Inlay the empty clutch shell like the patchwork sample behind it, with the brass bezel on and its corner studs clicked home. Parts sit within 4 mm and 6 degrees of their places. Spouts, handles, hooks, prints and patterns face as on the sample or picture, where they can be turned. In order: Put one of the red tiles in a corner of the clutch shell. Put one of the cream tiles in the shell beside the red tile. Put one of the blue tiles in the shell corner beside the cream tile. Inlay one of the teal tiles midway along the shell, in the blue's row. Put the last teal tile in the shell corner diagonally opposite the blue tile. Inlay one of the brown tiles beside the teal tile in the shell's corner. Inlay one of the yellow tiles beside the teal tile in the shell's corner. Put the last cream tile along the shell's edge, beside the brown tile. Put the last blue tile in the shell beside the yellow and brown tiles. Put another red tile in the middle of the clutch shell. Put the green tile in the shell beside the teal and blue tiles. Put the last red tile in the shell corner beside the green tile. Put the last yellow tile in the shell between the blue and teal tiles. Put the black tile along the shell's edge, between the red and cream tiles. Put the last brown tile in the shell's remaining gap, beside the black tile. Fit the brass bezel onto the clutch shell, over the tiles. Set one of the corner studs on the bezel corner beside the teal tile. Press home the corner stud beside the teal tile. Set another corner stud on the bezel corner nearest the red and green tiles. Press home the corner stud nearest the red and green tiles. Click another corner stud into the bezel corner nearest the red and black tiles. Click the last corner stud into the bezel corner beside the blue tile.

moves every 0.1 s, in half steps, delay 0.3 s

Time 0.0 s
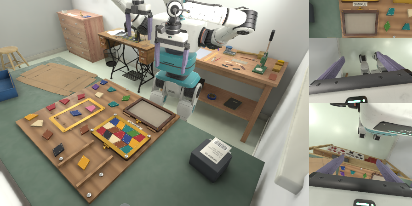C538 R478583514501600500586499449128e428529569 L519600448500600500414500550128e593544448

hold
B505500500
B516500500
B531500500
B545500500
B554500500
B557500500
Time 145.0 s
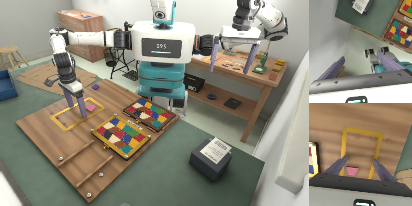C538 R407641418499600500423500564103e376576486 L578586419500600500401500512128e634552457

R494494584
R497500561
R499500538
R500500517500500500460
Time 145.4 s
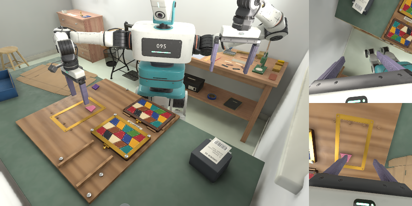C538 R407636436500600499423500564103e374581503 L577586419500600500401500512128e634552457

R500500506500500500460
R500500500500500500466
hold
hold
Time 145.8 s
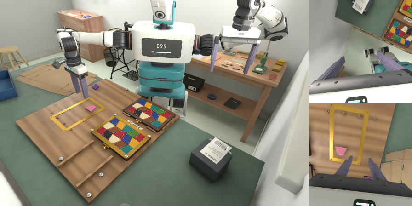C538 R407636441500600499423500564063e374582507 L578586419500600500401500512128e634552457

hold
hold
hold
hold
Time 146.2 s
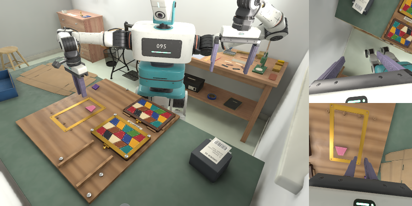C538 R407636441500600499423500564029e374582507 L578586419500600500401500512128e634552457

R501500499 B500500499
L499500499 B500500497
R501500499 L497500497 B500500496
R501500496500498500500 L494500497500502500500 B500500495
R503500494 B500500494
R504500493500498500500 L497500497 B500500492
R506500491500498500500 L497500497 B500500491
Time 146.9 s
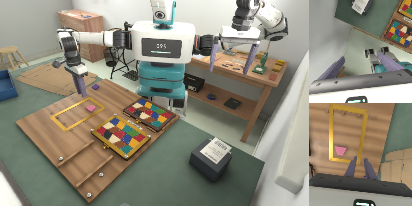C538 R406636442500600500423500564029e374582508 L577586418500600500401500512128e633552455

R508502489500496500500 L497500497500502500500 B500500491
R510502487 L497500497 B500500490
R510500487500496500500 L497500497 B500500489
R508500486500496500500 L496500499 B500500487
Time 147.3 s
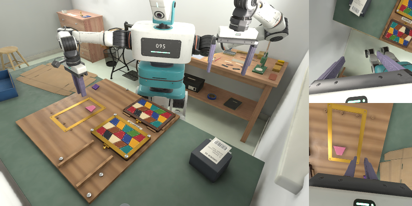C538 R406636442500600500424500565029e374581509 L574586416500600500401500516128e631551452

R510500484500496500500 L496500499 B500500486
R512500481500496500500 L496500499500502500500 B500500485
R514500480500494500500 B500500485
R515500479500494500500 L499500499 B500500484
